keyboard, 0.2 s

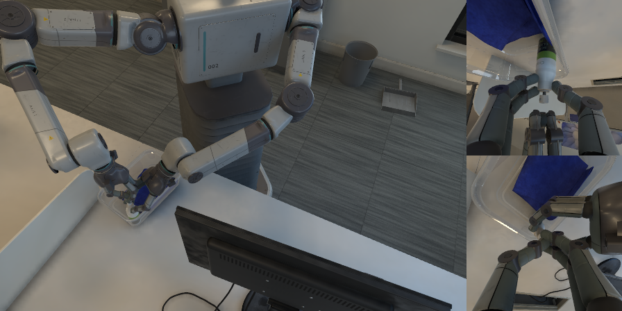R -283 932 549, 21 98 -2, 96 -20 17, 0, tips 0 1 141, 12 2 146, -12 2 146. L -278 979 549, -67 64 -38, 49 0 -87, 18, tips 0 19 146, 12 -16 147, -12 -15 147. Camera 1080, 3 79 61, 100 -4 0

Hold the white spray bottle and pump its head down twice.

R> f8 L> x15
